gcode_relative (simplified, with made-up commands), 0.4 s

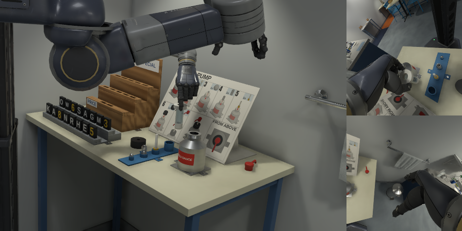R 490 63 436, 0 0 -100, 100 0 0, 96, tips 15 -12 123, 21 106 124, 4 106 125, -13 107 122, -28 104 102. L 438 396 195, 0 1 -100, 17 99 1, 24, tips 15 -19 124, 15 -73 125, 7 -43 64, -10 -41 57, -22 -41 52. Base. Camera 68 -1006 589, 23 93 -29, 97 -21 8

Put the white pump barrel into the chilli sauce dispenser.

T1 G91 G1 X0.4 Y0.2 Z-0.3
T2 G91 G1 X22.1 Y-72.1 Z37.2 A0.0 B0.0 C0.0 S9.9
T2 M100 (middle) -0.3 -1.0 -1.4
T2 M100 (ring) -0.4 -1.0 -0.6
T2 M100 (little) -0.3 -0.8 -1.7
